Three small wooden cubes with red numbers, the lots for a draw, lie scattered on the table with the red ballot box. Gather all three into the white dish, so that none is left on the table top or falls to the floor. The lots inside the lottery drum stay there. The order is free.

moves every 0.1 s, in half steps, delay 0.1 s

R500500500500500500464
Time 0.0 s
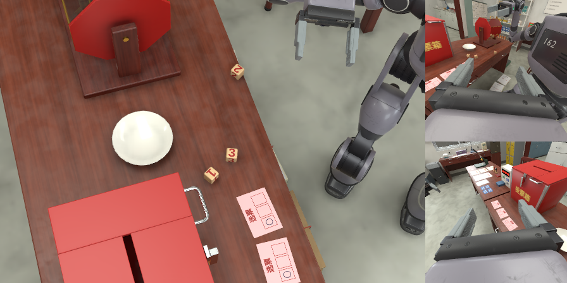C564 R564773422491529405401492507094e553819507 L649795359427513567568504573094e732829363

R492514500504500499500
R482538499509502498500
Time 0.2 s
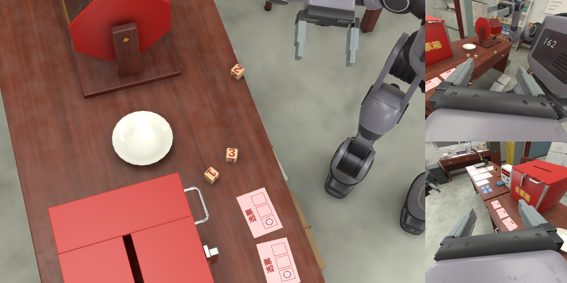C564 R564773422491530405401492507094e553819507 L649795359427513567568504573094e732829363

R470564498515504497500
R460582498521504496500
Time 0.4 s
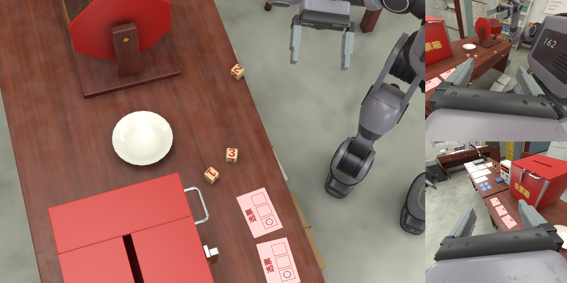C564 R561779422491534406401493507089e555822507 L649795359427513567568504573094e732829363

R456592498525504495500
R454594497525506495500
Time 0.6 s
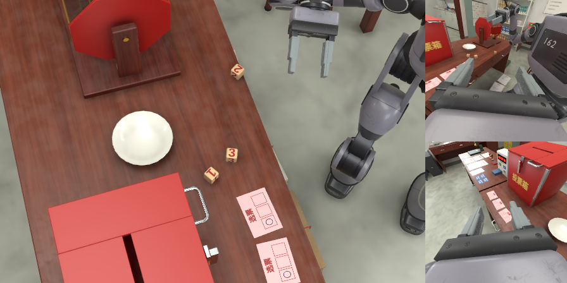C564 R556791421490544411400495508058e559828509 L649794359427513567568504573094e732829363

R453594499525506495500
R453594499523506494500
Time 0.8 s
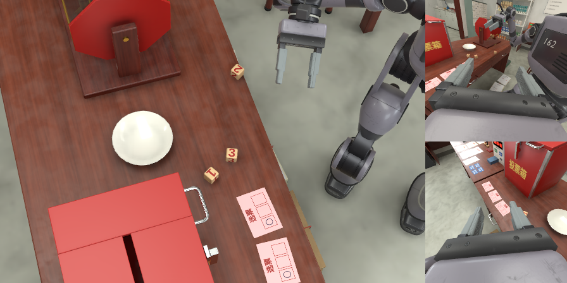C564 R550801421490553416401496510058e562831510 L649795359427513567568504573094e732829363

R453594499523506496500
R453594499525504497500
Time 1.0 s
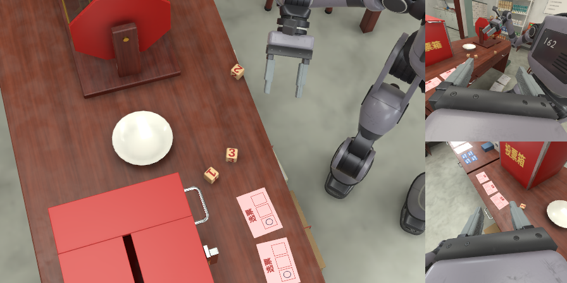C564 R545812421489560421401497512058e564832512 L649795359427513567568504573094e732829363

R453594501525504495500
R455594502523506494500
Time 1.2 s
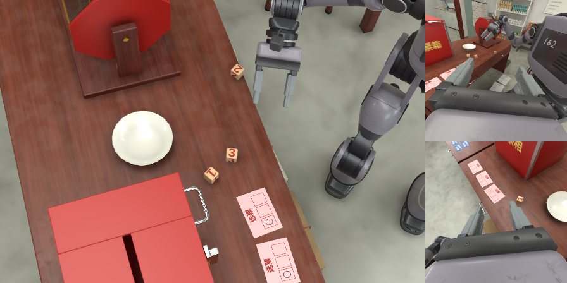C564 R540823421490568427401498512058e565832513 L649795359427513567568504573094e732829363

R455592500523506494500
R455592500525504497500
